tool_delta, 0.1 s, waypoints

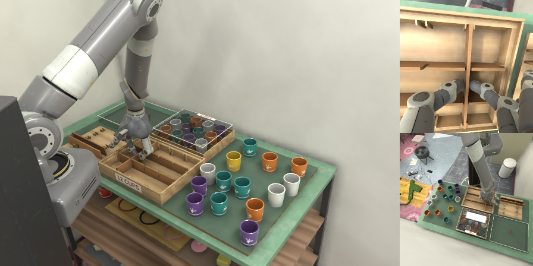R -267 775 1131, -10 99 7, -78 -12 61, 10, tips 0 -17 175, 30 111 168, 0 16 178, -30 111 169. Base. Camera 835, -2 52 85, 100 5 0

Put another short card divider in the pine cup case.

R501503486500500500501t500499501i500508494m500500500r500508494 B500500500
